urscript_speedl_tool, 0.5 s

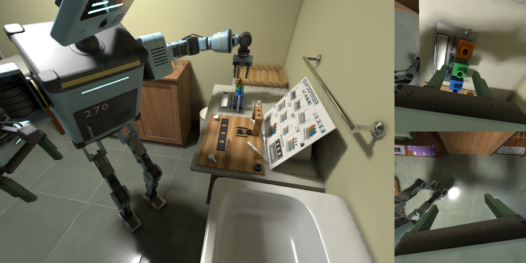R -374 361 275, 16 99 2, 8 1 -100, 110. L 263 479 1106, 1 100 0, 98 -1 -20, 60. Base. Camera 657, -1 64 77, 100 1 0

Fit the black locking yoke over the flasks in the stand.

speedl(in_tool([0.000, 0.000, 0.000, 0.00, 0.00, 0.00]), a=5) # right
rq_move(0) # right
speedl(in_tool([-0.251, -0.042, 0.025, 0.00, 0.00, 0.00]), a=5) # left
rq_move(128) # left
set_base([0.000, 0.000, 0.000])
